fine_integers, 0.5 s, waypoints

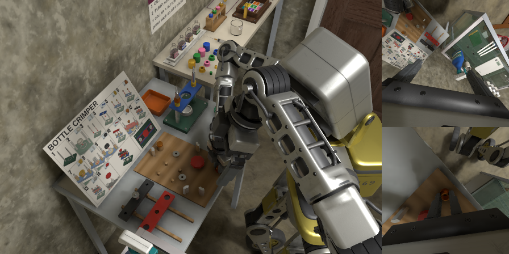R 265 -196 809, 0 0 -100, -48 88 0, 19. L 316 119 1349, 29 -1 -96, 0 100 -1, 110. Base. Camera 386 533 1953, -1 -63 -78, -100 3 0
26485,-19635,80913,-7745,30403,-1,1884,31607,11938,134907,-78,28448,-85,11000,0,0,0

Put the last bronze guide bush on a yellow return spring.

29077,-29949,93306,-7739,30399,-9,915,31628,11954,134897,-78,28448,-85,11000,-4,8,1
